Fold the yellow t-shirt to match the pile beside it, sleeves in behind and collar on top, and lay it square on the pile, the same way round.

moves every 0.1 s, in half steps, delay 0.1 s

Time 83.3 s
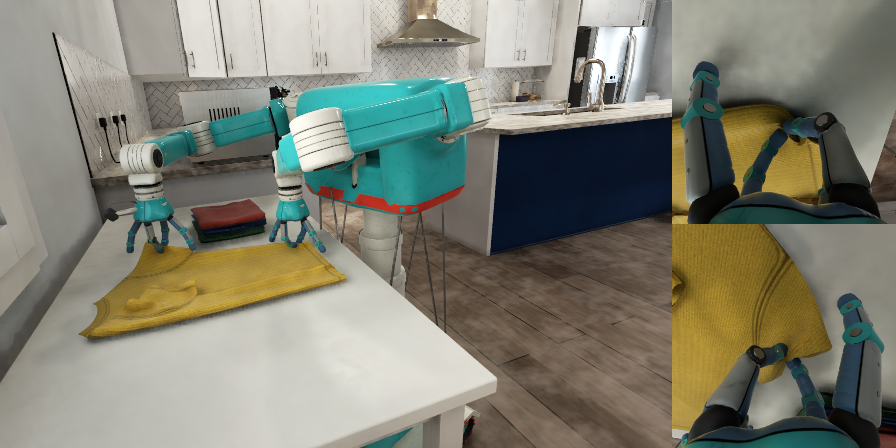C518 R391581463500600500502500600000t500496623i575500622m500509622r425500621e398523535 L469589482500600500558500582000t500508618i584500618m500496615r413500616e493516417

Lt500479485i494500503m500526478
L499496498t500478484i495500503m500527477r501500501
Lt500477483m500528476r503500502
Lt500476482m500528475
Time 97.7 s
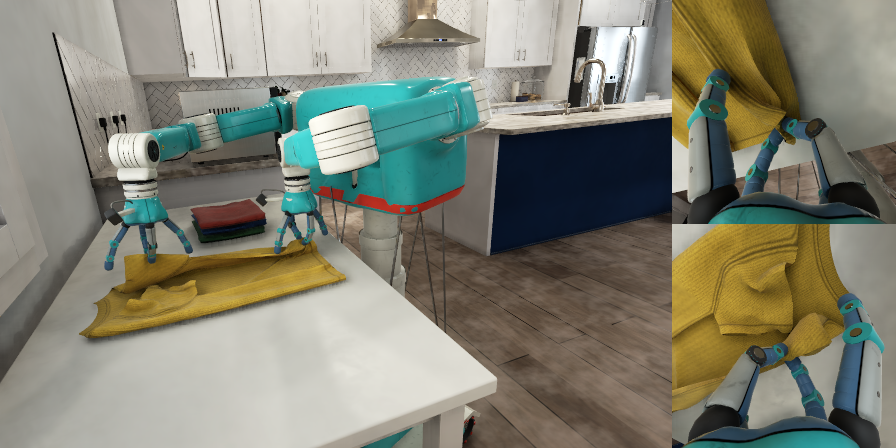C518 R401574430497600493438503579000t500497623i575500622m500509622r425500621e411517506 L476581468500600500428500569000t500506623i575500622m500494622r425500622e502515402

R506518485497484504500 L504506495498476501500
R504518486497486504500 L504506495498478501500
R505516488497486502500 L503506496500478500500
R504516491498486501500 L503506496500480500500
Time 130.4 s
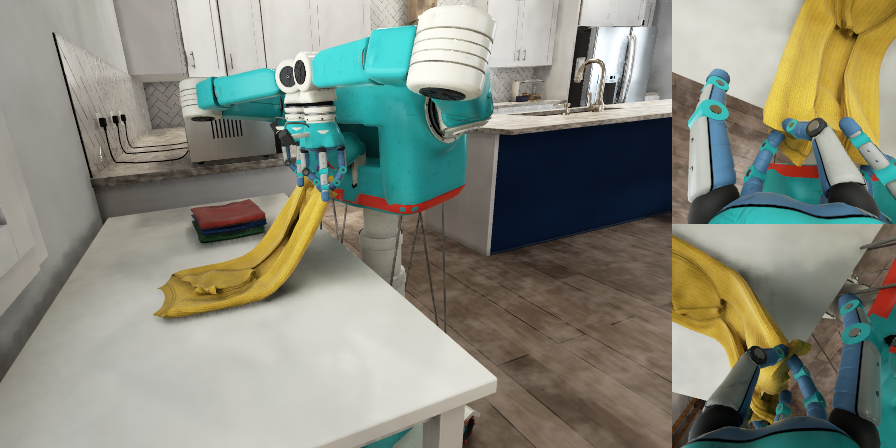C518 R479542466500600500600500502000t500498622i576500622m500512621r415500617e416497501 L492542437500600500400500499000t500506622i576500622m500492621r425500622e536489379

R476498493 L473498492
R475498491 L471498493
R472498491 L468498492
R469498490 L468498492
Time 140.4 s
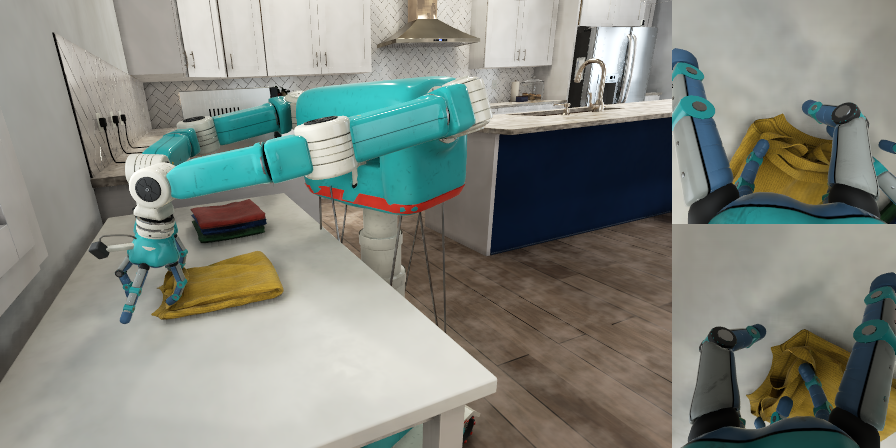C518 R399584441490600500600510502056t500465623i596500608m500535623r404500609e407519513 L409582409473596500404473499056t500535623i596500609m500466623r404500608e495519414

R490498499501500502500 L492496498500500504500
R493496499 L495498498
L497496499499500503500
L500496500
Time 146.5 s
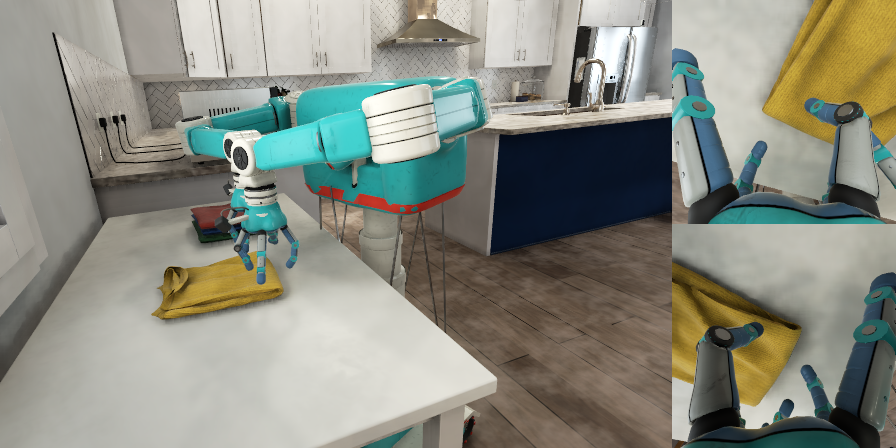C518 R449577459499600499600501501061t500463623i596500609m500537623r404500609e405519517 L463576425499600499400499498062t500538623i596500609m500463623r404500608e522509384

R511514499498500505500t500504501m500497501 L506514503498502505500t500496501m500504501
R511514499497500506500t500506499i500500499m500491498r500500499 L508516502497500506500t500495499i500500499m500507499
R511516499497500506500t500519493i497500502m500473489r501500501 L508516502497500506500t500482494i499500501m500525490r501500500
R509514500498500505500t500499501i502500498m500502501r498500498 L506514503498500505500t500500501i502500498m500498501r498500498
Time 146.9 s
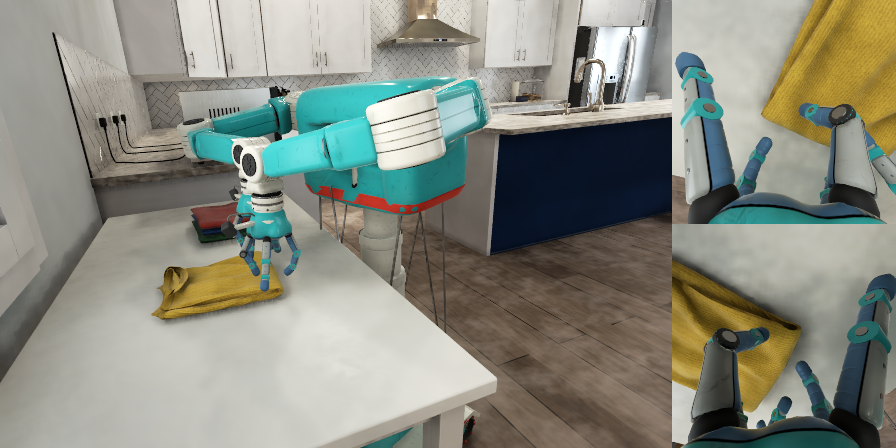C518 R451581458494600497600506501039t500472622i594500610m500525621r407500611e406520515 L464580425495600498400495499041t500528622i593500611m500474622r408500612e523511383

R509512500t500493503i502500498 L505512502498500505500r498500498
R507510501497500504500i502500498m500516505r497500497 L505510502498500505500t500510503i503500497
R504504500i502500498r498500498 Li502500498
Rt500499500i502500498r498500498 Li502500498
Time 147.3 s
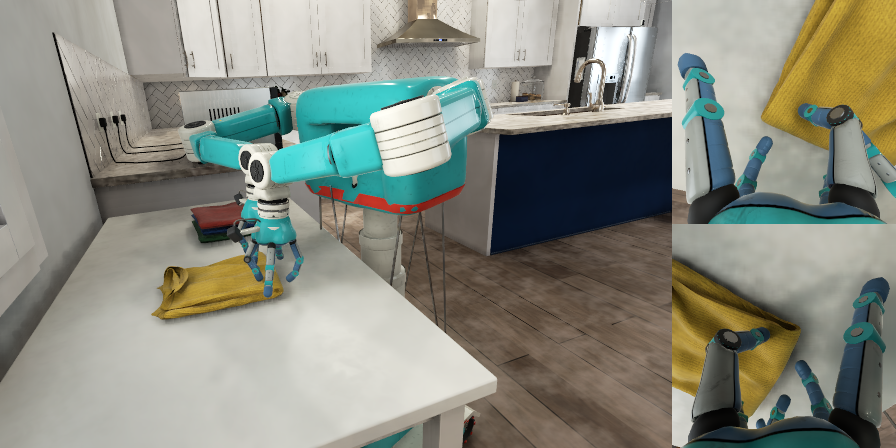C518 R452584458491600496600509501046t500470623i592500613m500529623r408500612e407522513 L465583425491600497400491499046t500530623i592500612m500471623r410500614e525513382

Ri502500498r498500498 Li504500496m500499500
Rr498500498 L500498500
hold
R501500502i504500497 L501500502
R502504499 L501502502
R502504499 L503504501
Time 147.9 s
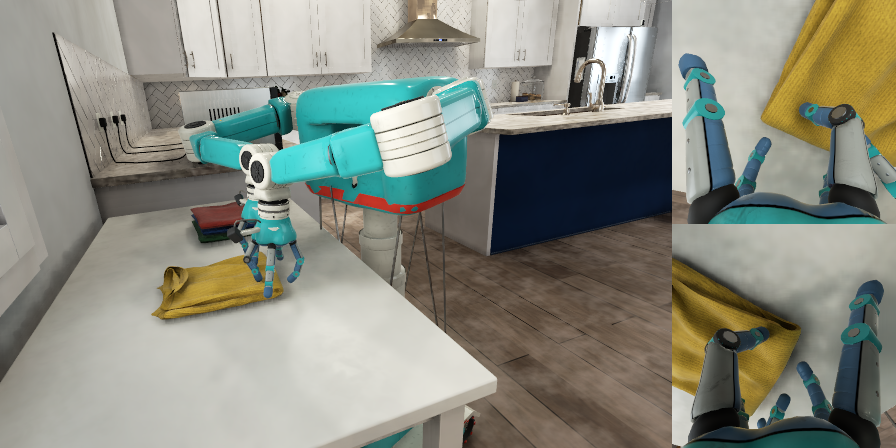C518 R452584458491600496600509501048t500469623i590500614m500531623r410500614e407522513 L464583425491600497400491499049t500531623i592500612m500469623r410500614e525513382

R502504499i503500497 L503506501
R502504499i503500497 L502506499
R503504498i503500497 L500504500
R502504499 L501504502
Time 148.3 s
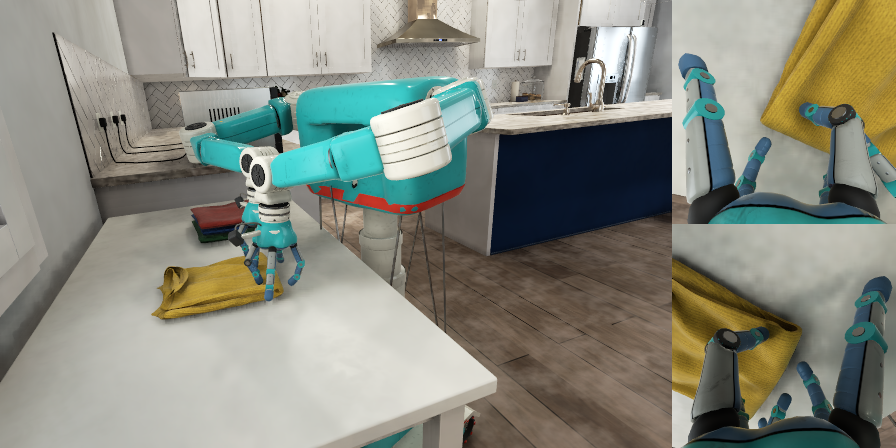C518 R452585458491600496600509501048t500469623i593500612m500531623r410500614e408523513 L465585425491600497400491499049t500531623i592500612m500469623r410500614e525514382

R501504502 L501504502
R501504502 L500504500
R500504500 L500504500
R500506500 L501504502
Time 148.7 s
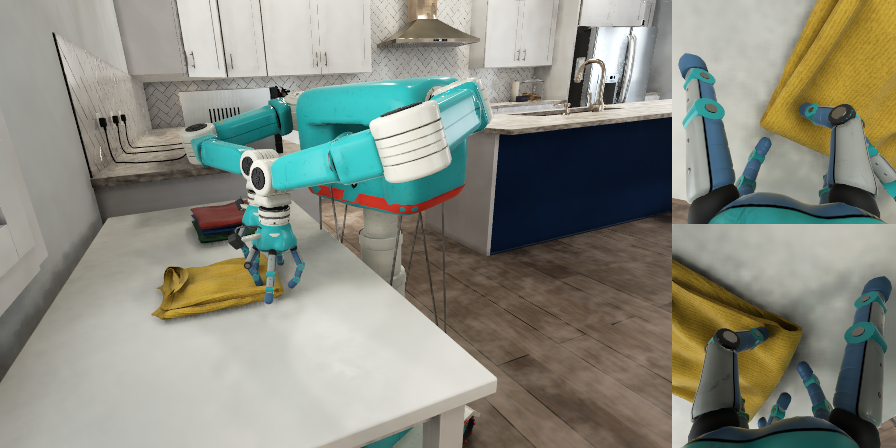C518 R452587457491600496600509501048t500469623i593500611m500531623r410500614e408524513 L464586425491600497400491499049t500531623i592500612m500469623r410500614e525515383

R501506502 L501504502
R501504502 L500504500
R500504500 L500504500
R500504500 L500506500
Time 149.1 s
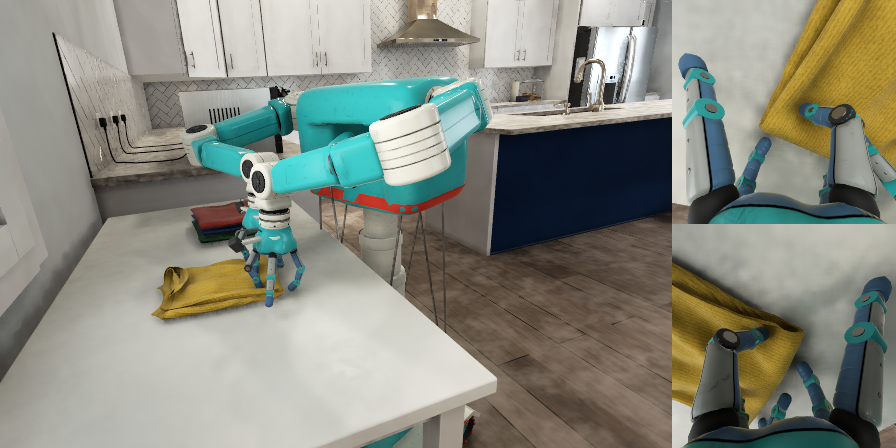C518 R452588457491599496600509501048t500470623i593500611m500531623r410500614e408525513 L464588425491600497400491499048t500531623i592500612m500469623r410500614e524516383

R501504502 L500506500
R501504502t500499500
L503504501t500501501
hold
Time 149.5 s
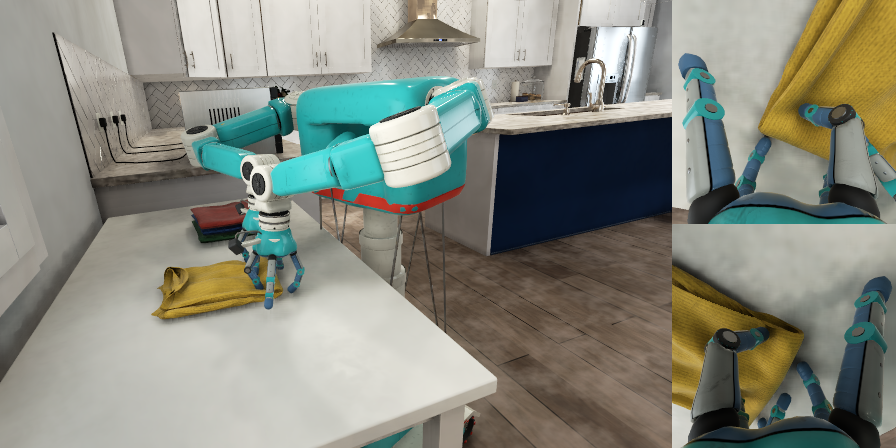C518 R452589457491599496600509501048t500470623i593500611m500531623r410500614e408526513 L464589425490599497400490499048t500530622i592500612m500469623r410500614e524516383

R500502500
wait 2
Rt500503500m500496500r494500495 Lt500497501m500504500r494500495
Rt500504500 L500504500t500496500m500505500
Rm500495500 Lt500495500m500505500
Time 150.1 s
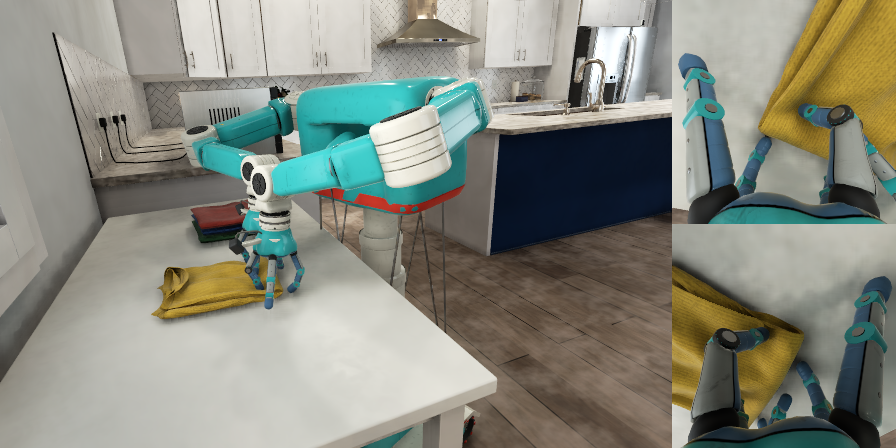C518 R452589457491599496600509501046t500470623i593500611m500529623r408500612e409526513 L464589425490599497401490499045t500529623i592500612m500471623r408500612e525516383

R498502501t500504500m500495500r497500497 L500504500t500495500m500505500
Rt500504500m500496500 Lt500495500m500505500
R498500501t500504500m500495500 L502504499t500501500m500505500
Rt500504500m500495500 L502504499m500505500
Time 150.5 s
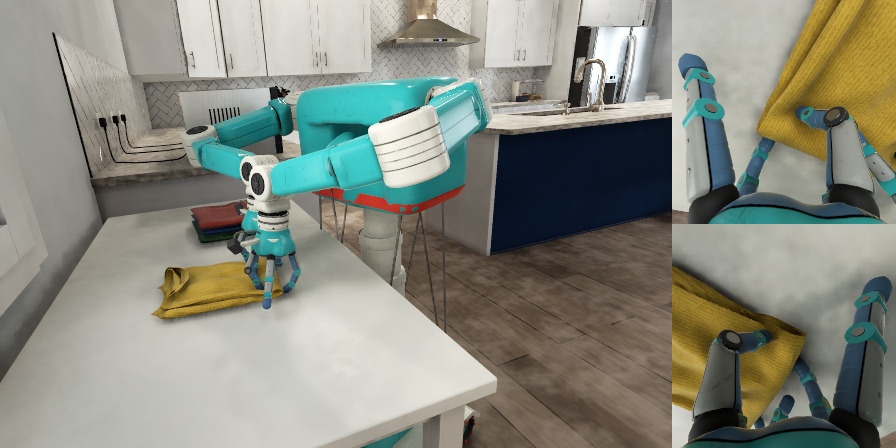C518 R451590457490599496600510500038t500473623i593500611m500525623r406500610e408526513 L463589425490599497401490499037t500526623i592500612m500476623r404500609e524516383

R500502500t500504500m500495500 Lm500505500
R498502501t500504500m500495500 L500502500m500505500
R498502501t500499500m500495500 Lm500505500
Rt500499500m500495500 L498504501m500506500
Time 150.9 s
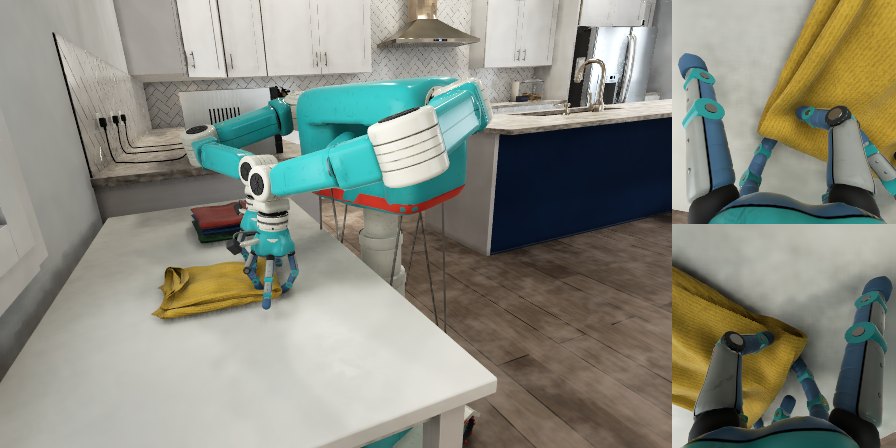C518 R451589457490599496600510500029t500477623i593500611m500519623r407500611e408525513 L463589425490599497401490499031t500526622i592500612m500482623r404500609e524517383

R498504501m500495500 Lm500506500
Rm500494500 L497502499m500506500
R498502501t500499501m500494500 Lm500506499
Rm500493499 Lm500507499
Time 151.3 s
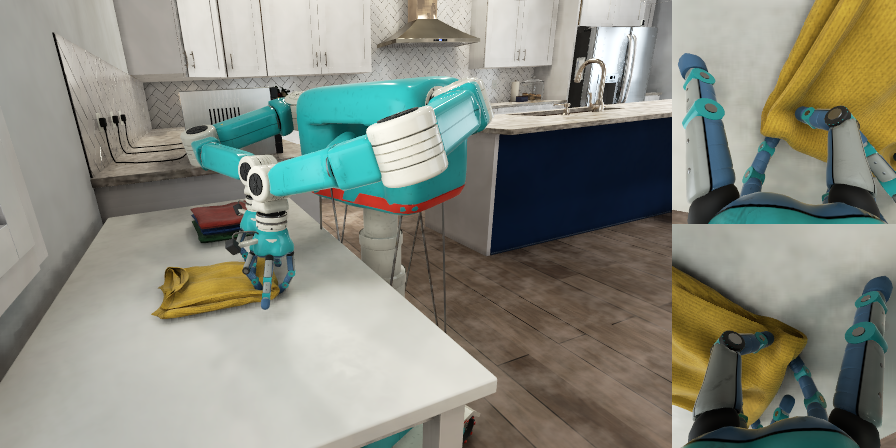C518 R451590457490599496600510501025t500476622i593500611m500514624r407500611e408526514 L463589425490599497400490499025t500525622i592500612m500487624r404500609e523517384

Rm500493499 Lm500507499
Rm500493499 L500504500
Rm500493499 Lm500507499
Rm500493499 Lm500508501
